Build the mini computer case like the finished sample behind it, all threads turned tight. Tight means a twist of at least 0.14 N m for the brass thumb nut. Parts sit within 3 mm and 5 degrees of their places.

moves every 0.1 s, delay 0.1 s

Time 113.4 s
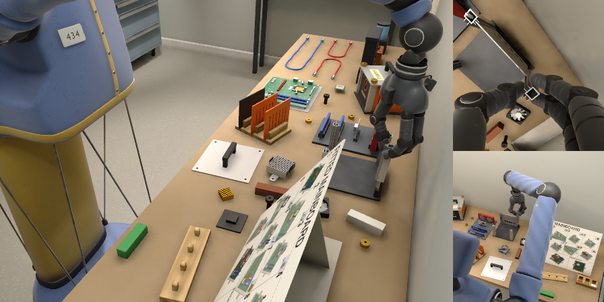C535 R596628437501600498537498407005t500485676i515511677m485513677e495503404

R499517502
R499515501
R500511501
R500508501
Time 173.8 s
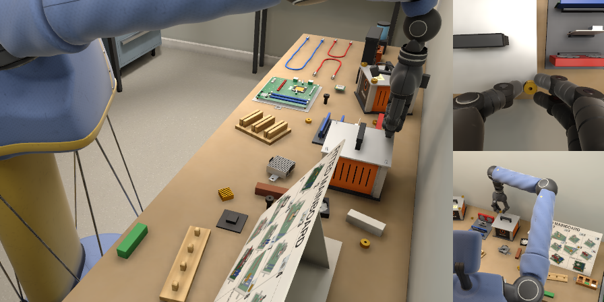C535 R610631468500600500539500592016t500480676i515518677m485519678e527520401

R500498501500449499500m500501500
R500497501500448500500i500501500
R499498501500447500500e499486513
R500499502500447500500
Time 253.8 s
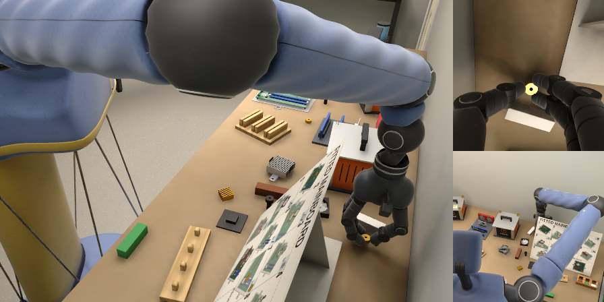C535 R579656399500600500405500532008t500484676i515515677m485516677e495527342

R503479524500468500500e508497510
R502477529500459500500e511489516
R503473533500452500500
R501472535500449500500
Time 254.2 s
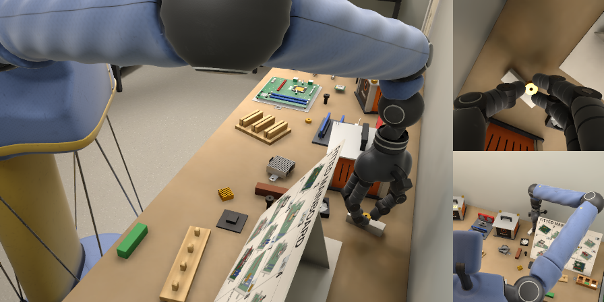C535 R580648409500600500402500481008t500484676i515515677m485516677e498523346

R499472535500448500500
R496472534500448500500e508473524
R494473533500448500500e506472524
R491475532500448500500e504474521
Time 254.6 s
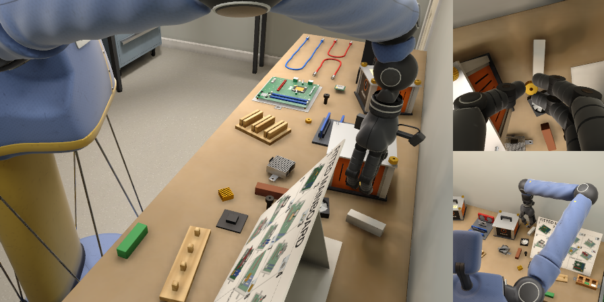C535 R579637423500600500442500418008t500484676i515515677m485516677e502512355

R489479532500448500500e503477519
R486482531500448500500e502479518
R483486530500447500500e501481517
R481490529500448501500e501483516
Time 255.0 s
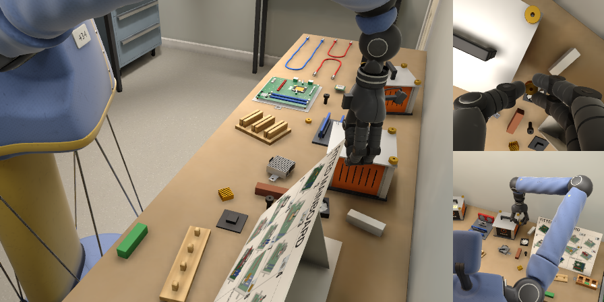C535 R575629436500600500516499401008t500484676i515515677m485516677e503500364

R480493528500449501500e502487515
R481496525500456500500e504501505
R483496520500463500500e504505501
R487497515501472501500e503501503
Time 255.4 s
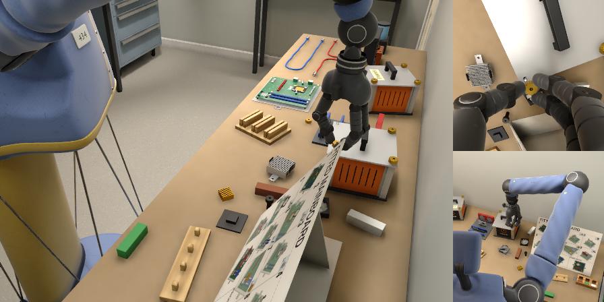C535 R567627447501600499575499434008t500484676i515515677m485516677e503494370

R491497512501480501500
R494499507500490500500
R497500503500497500500
hold
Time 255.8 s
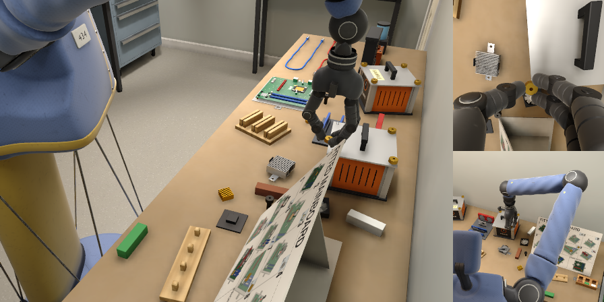C535 R563627451500600500589500455008t500484676i515515677m485516677e504493371

hold
hold
hold
R505500496
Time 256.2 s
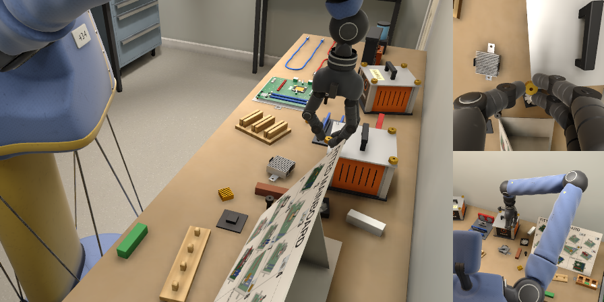C535 R564627451500600500589500455008t500484676i515515677m485516677e504494371

R510502493
R507503494500500499500
R502503498
R499503501
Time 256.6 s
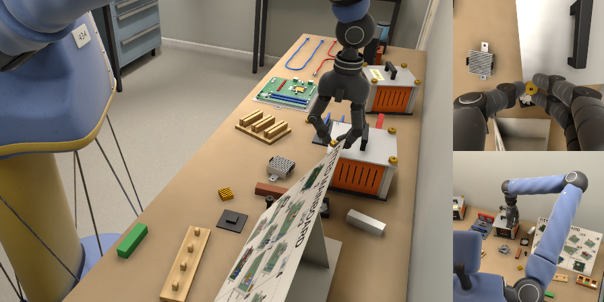C535 R567628448500600500589500455008t500484676i515515677m485516677e504495371

R499503502
R499503502
R499502501
R499502501
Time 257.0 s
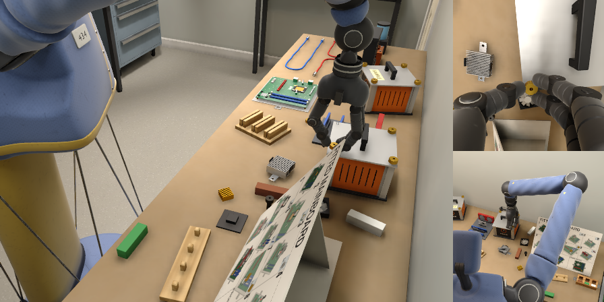C535 R567630448500600500589500455008t500484676i515515677m485516677e505496371

R499502500
R499503500
R499503501499503500500
R499503501499520500500
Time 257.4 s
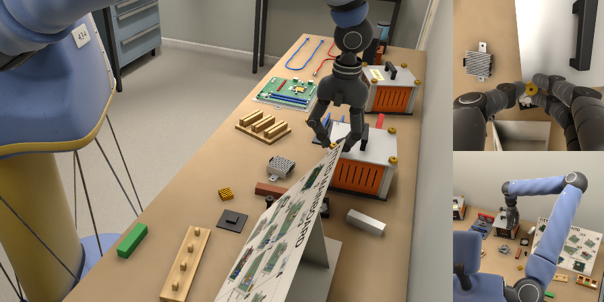C535 R567630448501600500589499455008t500484676i515514677m485515677e505496370

R500502501500539500500
R500502500501549500500e503516493
R500501501501551500500
R500498502500551500500
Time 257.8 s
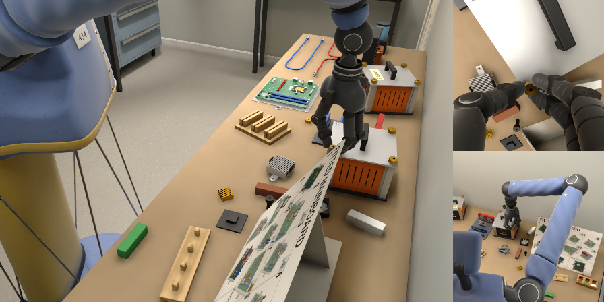C535 R567632448500600500551500414008t500484676i515513676m485515677e506500369

R500498502500551500500i500497500m500493497
R500498501500551500500e504513496
R500498501500550500500
R500498501500550500500
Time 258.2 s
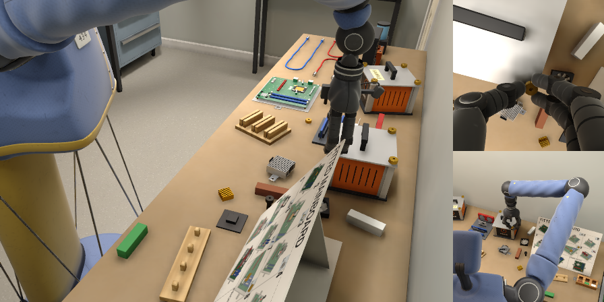C535 R568631449500600500479500402008t500484676i515514677m485515677e507506366

R500498500500550500500e503515495
R499498500500551500500
R499498500500551500500e502512495
R499499500500551500500
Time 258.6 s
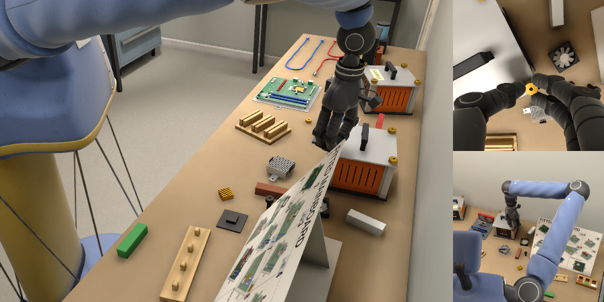C535 R568631448500600500419500442007t500484676i515514677m485514677e508511364

R499498500500551499500
R498498500500550500500e501511496
R498498500500549500500
R498498500500549500500
